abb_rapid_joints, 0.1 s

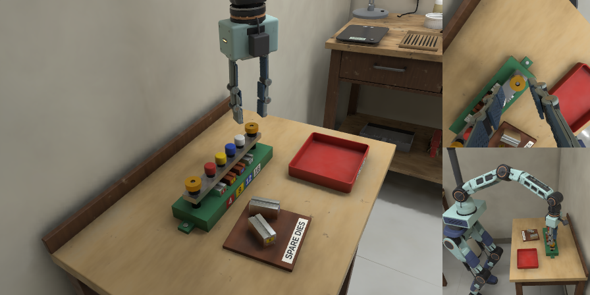R joints -10 60 -38 56 34 73 172, 680 -76 126, 0 0 -100, -25 -97 0, 44. Torso joints 353. Base. Camera 200 350 465, 67 -48 -56, -62 -78 -7
MoveAbsJ [-9.8,60.4,-37.6,55.8,33.8,73.0,172.4], vmax, fine, tool0;
g_MoveTo 43.6;
Set_torso [352.5];
Set_base [0.0,0.0,0.0];

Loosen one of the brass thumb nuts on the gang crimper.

MoveAbsJ [-9.8,60.7,-37.9,55.5,34.1,73.4,172.3], vmax, fine, tool0;
Set_base [-0.2,0.0,0.0];
